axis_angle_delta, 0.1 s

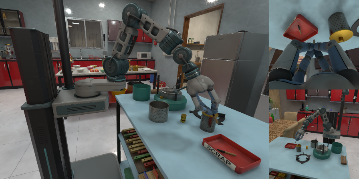R 547 -409 140, 38 -39 -84, 92 9 37, 2, tips 0 -11 156, 11 0 157, 0 10 157, -10 0 157. Base. Camera 72 -758 374, 33 90 -29, 94 -34 2

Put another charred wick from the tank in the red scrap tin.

position: 0.3 -4.7 -2.4; rotation: -0.60 -0.76 -0.24 4.2; gripper: 0.0; thumb: 0.0 1.2 -0.7; index: -2.0 0.0 -1.2; middle: 0.0 -2.0 -1.2; ring: 2.0 0.0 -1.3
base: 0.0 0.0 0.0
